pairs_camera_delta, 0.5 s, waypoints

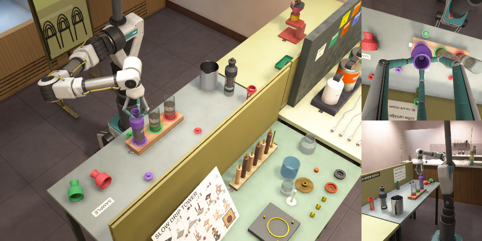R -201 -23 1832, 1 68 74, 85 -39 35, 23, tips 0 -23 198, 20 12 198, -6 4 194. Base. Camera 1546, -1 -68 -73

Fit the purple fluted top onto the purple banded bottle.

position x=-1 y=+8 z=+8 rotation rx=-0.1 ry=+0.1 rz=+0.0 grip=-9 thumb thumb_x=+0 thumb_y=+5 thumb_z=+0 index index_x=-8 index_y=-4 index_z=-1 middle middle_x=-8 middle_y=+4 middle_z=+3 | base forward=+0 left=+0 turn_left=+0.0
